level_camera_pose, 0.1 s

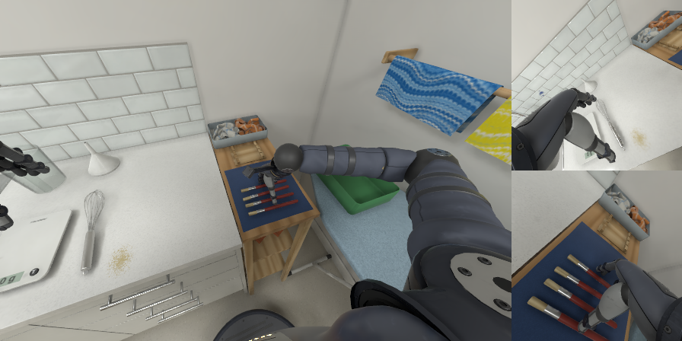R 43 507 398, 6 99 -15, -33 16 93, 96, tips 15 -12 123, 24 106 124, 7 106 125, -10 40 66, -21 39 60. L -392 241 184, 0 100 0, 34 0 -94, 96, tips 15 12 123, 21 -106 124, 4 -106 125, -13 -107 122, -28 -104 102. Base. Head -20 46. Camera 1441, 0 72 70, 100 0 0
R511627349506599485467516593096t500500500i500500500m500500500r500500500l500500500 L402560296500600500534500406096t500500500i500500500m500500500r500500500l500500500 B500500500 E500500

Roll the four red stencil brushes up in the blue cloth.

R511627349505599485467515593096r500500499
